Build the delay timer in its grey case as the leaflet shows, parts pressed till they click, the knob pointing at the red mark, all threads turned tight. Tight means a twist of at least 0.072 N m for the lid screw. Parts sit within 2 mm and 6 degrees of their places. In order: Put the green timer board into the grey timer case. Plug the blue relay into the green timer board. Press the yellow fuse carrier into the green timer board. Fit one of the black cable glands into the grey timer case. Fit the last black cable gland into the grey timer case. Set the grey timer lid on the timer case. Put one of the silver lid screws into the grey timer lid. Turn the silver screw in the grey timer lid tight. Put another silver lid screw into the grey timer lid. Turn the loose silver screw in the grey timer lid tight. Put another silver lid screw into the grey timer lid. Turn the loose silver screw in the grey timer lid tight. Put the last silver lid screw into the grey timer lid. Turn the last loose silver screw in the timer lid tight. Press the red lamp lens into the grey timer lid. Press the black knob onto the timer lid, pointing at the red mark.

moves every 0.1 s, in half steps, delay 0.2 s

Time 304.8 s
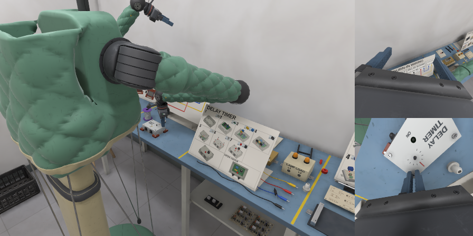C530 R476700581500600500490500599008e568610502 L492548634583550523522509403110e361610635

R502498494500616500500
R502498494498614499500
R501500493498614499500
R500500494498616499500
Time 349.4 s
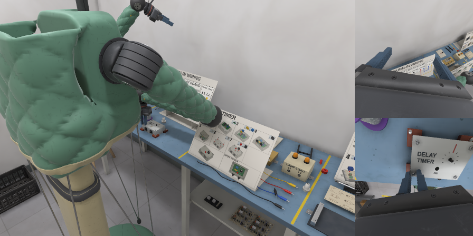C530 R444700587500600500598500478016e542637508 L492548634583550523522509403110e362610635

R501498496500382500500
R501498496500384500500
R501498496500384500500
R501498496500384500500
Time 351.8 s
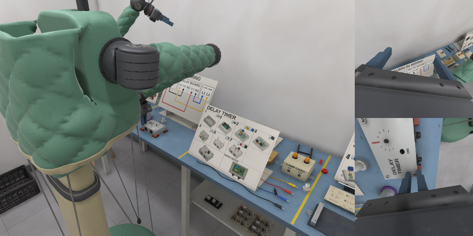C530 R445700587500600500440500420016e540575542 L492548634583550523522509403110e362610635

hold
hold
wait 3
R500498497500546500500
R500498497500592500500
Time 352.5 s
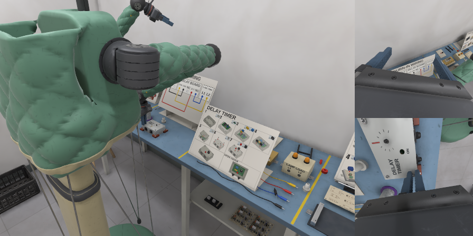C530 R445700587500600500440500420008e540575542 L492548634583550523522509403110e362610635

R500498497500614500500
R500498497500614500500
R500498497500616500500
R501498496502614501500
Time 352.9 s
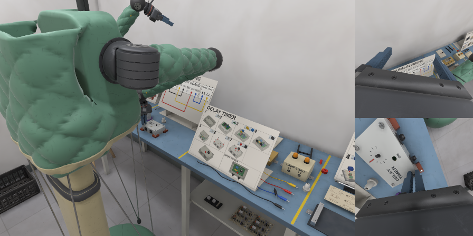C530 R444700587500600500404500471008e543583538 L492548634583550523522509403110e362610635

R501498496501614498500
R500498497500616500500
R500498497500616500500
R501498496500616500500
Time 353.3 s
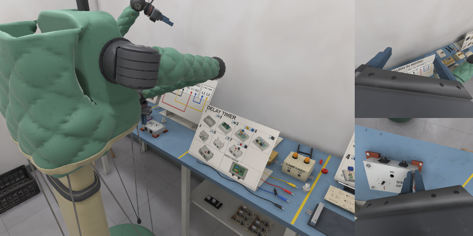C530 R444700587500600500414500551008e546594533 L492548634583550523522509403110e362610635

R501498496500614500500
R501498496500616500500
R500498497501614498500
R500498497501612498500
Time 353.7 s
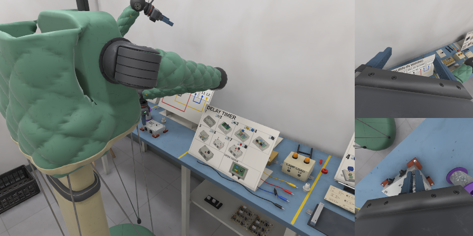C530 R444700587500600500482500598008e548606526 L492548634583550523522509403110e362610635

R500498497500614500500
R501498496500616500500
R501498496500614500500
R500498497501614498500
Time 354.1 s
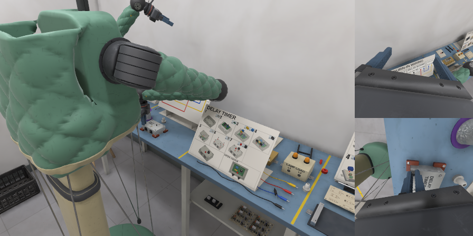C530 R444700587500600500561501579008e547619519 L492548634583550523522509403110e362610635

R500498497501614498500
R500498497500616500500
R501498496500614500500
R500498497501616498500e465574456
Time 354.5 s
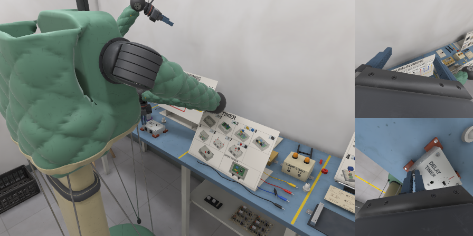C530 R444700587500600500600500509008e544632511 L492548634583550523522509403110e362610635

R500498497501614498500
R500498497500612500500
R500500497500614500500
R500498497500616500500
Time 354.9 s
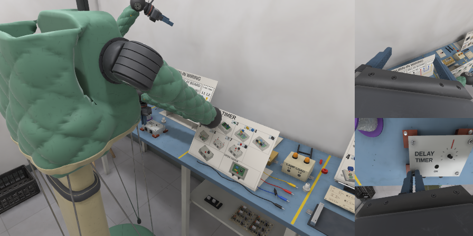C530 R445700587500600500573500432008e536647501 L492548634583550523522509403110e362610635

R500498497500614500500
R498500496501600498510
R500498497501520498508
R500498497500438500500
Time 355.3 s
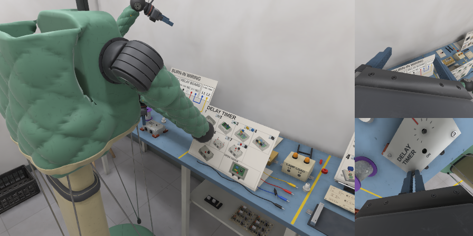C530 R445700587500600500500500400008e525661492 L492548634583550523522509403110e362610635

R501498498500394500500
R501498498500388500500
R500498497500382500500
R500498497500382500500
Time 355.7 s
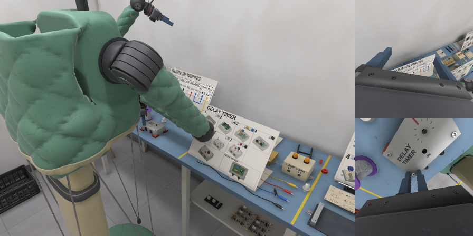C530 R444700587500600500540500408016e534651499 L492548634583550523522509403110e362610635

R498498496500384500500
R498498496499386502500
R501498496499384502500
R503498497500384500500
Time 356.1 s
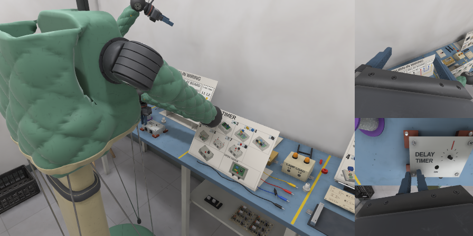C530 R444700587500600501595500468016e542636508 L492548634583550523522509403110e362610635

R501498498500386500500
R500498497500384500500
R500498497500384500500
R500498497500384500500
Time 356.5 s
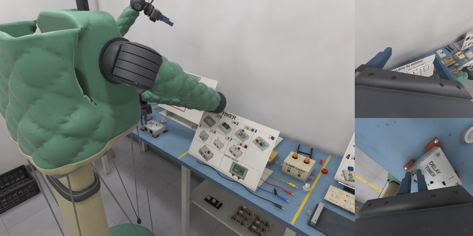C530 R444700587500600500587500550016e547621517 L492548634583550523522509403110e362610635

R503498497500388500500
R503498497500384500500
R501498498500384500500
R500498497500386500500
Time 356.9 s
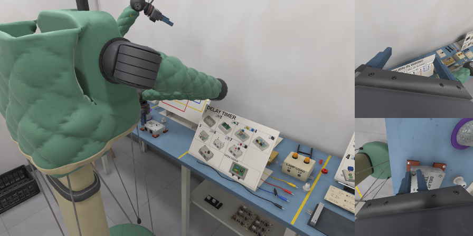C530 R444700587500600500521500598016e548608525 L492548634583550523522509403110e362610635

R501498498500384500500
R501498498500384500500
R498498499501384498500
R498498499500386500500
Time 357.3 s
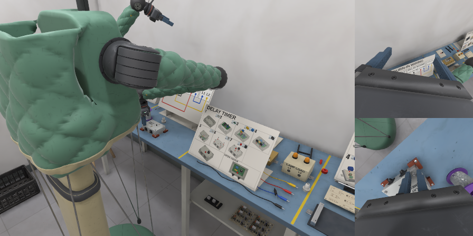C530 R444700587500600500441500581016e547595532 L492548634583550523522509403110e362610635

R501498498500384500500
R501498498500386500500
R500498497500386500500
R498498499500386500500
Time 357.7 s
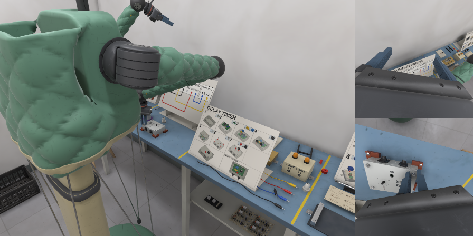C530 R444700587500600500401500511015e544585538 L492548634583550523522509403110e362610635

R500498497500384500500
R500498497500390500500
R500498497500434500500
R500498497500474500500
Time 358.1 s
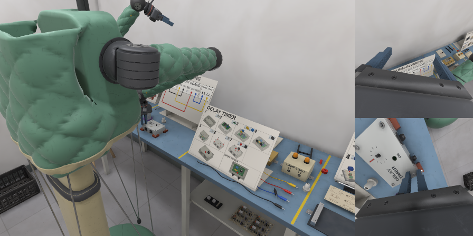C530 R445700587500600500425500434016e540576542 L492548634583550523522509403110e362610635

hold
R498498496500500500484
hold
hold
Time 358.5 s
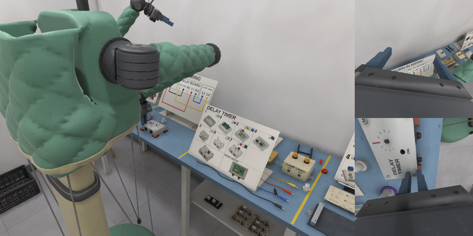C530 R445700587500600500440500420016e540574543 L492548634583550523522509403110e362610635

hold
hold
hold
R498498499502546501500
R498498499503592500500
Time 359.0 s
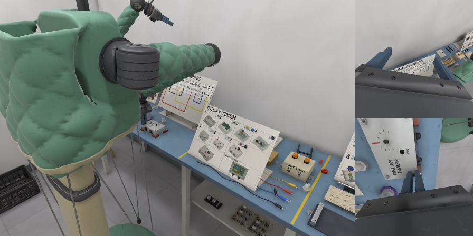C530 R445700587500600499440500420008e540575543 L492548634583550523522509403110e362610635

R500498497500612500500
R501498496500616500500
R500498497500618500500
R500498497500614500500
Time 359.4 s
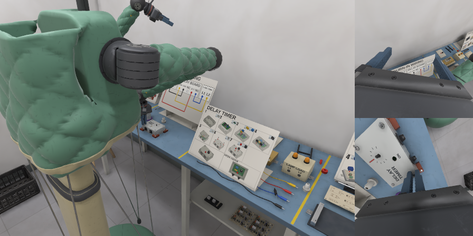C530 R444700587500600499404500471008e543583539 L492548634583550523522509403110e362610635

R500498497502616501500
R500498497502616501500
R501498496500614500500
R501500496500616500500
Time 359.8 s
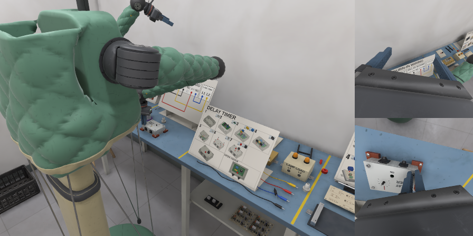C530 R444700587500600500414500552008e546593533 L492548634583550523522509403110e362610635

R500498497500616500500
R501498496500616500500
R501498496501612498500
R501500496500616500500
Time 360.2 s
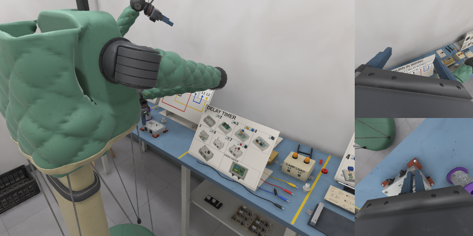C530 R444700587500600500481500598008e548605527 L492548634583550523522509403110e362610635

R501498498500616500500
R501498496501614498500
R501498496500616500500
R501498496500616500500
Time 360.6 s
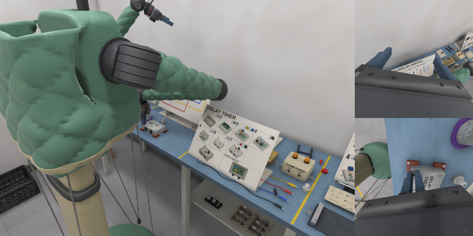C530 R444700587500600500560500580008e547618519 L492548634583550523522509403110e362610635

R501498496500614500500
R501498496500616500500
R501498496500616500500
R500500497500614500500
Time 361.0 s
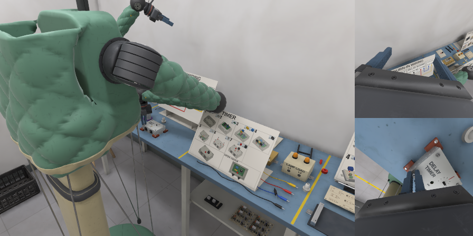C530 R444700587500600500600500508008e544632511 L492548634583550523522509403110e362610635

R498500496500614500500
R498498496500614500500
R498498496500616500500
R500498497500618500500
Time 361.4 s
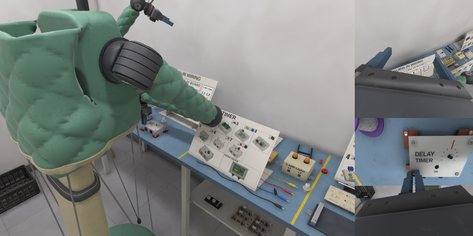C530 R445700587500600500574500432008e537646502 L492548634583550523522509403110e362610635

R498498496500616500500
R498498496500598500510
R498498496500522500508
R500498497501436498500
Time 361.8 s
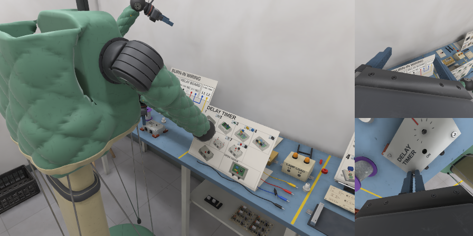C530 R445700587500600500498500400008e526660492 L492548634583550523522509403110e362610635

R500498497500392500500
R500498497500384500500
R500498497500382500500
R501498498500382500500
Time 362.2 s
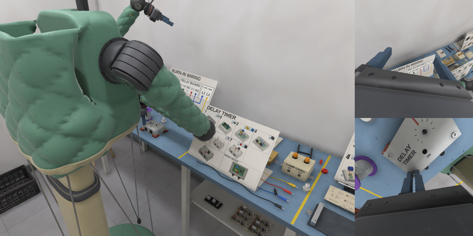C530 R444700587500600500539500408016e535650499 L492548634583550523522509403110e362610635

R501498498500384500500
R501498498500384500500
R501498498500382500500
R500498497500382500500
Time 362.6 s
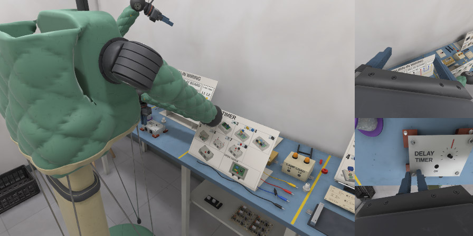C530 R444700587500600500595500468016e543635509 L492548634583550523522509403110e362610635

R498498496500382500500
R498498496500386500500
R501498496500386500500
R503498497500386500500
